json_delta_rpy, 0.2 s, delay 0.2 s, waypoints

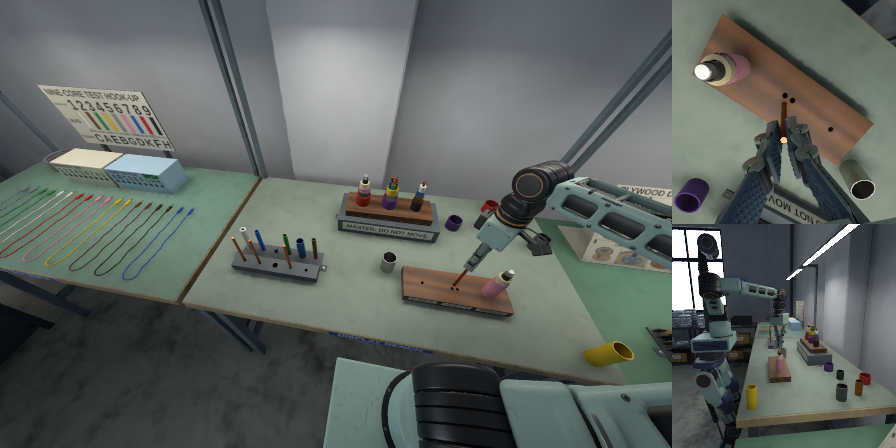R 396 -166 1019, 0 0 -100, -76 65 0, 8. Base. Head 10 48. Camera -2 149 1554, 66 12 -74, 17 -98 0

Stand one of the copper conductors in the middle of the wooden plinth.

{"arm": {"position": {"x": -0.3, "y": 2.0, "z": -10.0}, "rotation": {"roll": -0.2, "pitch": -0.2, "yaw": -0.2}, "grip": 0.16}, "base": {"forward": 0.1, "left": 0.4, "turn_left": 0.0}, "head": {"pan": 0.2, "tilt": -0.1}}
